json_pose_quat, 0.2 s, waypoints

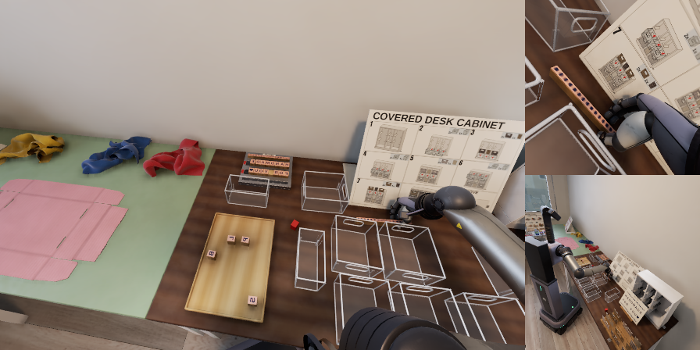R 291 -520 25, -18 8 -98, 89 -42 -20, 23, tips 12 21 104, 20 57 105, 5 57 105, -8 34 55. Base. Head -20 49. Camera 123 -29 612, 62 -22 -76, -34 -94 0
{"arm": {"position": [0.291, -0.520, 0.025], "rotation": [0.085, -0.839, -0.534, 0.055], "gripper": 0.023, "thumb": [0.012, 0.021, 0.104], "index": [0.020, 0.057, 0.105], "middle": [0.005, 0.057, 0.105], "ring": [-0.008, 0.034, 0.055]}, "base": [0.000, 0.000, 0.000], "head": [-0.349, 0.856]}

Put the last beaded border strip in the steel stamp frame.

{"arm": {"position": [0.291, -0.520, 0.024], "index": [0.019, 0.057, 0.105]}, "head": [-0.346, 0.855]}
